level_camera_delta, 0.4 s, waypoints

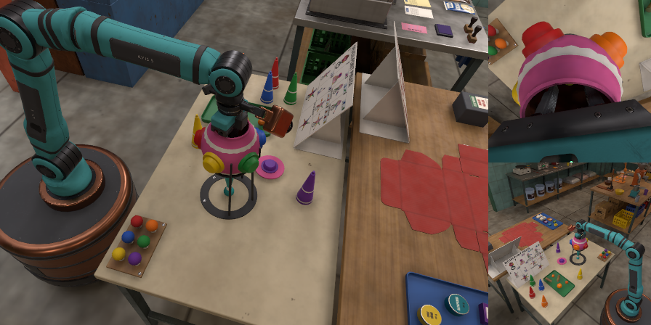R -5 659 623, 0 100 0, 51 0 86, 46. Base. Camera 928, 4 77 64, 100 -6 0

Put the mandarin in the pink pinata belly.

R500413506500500500502
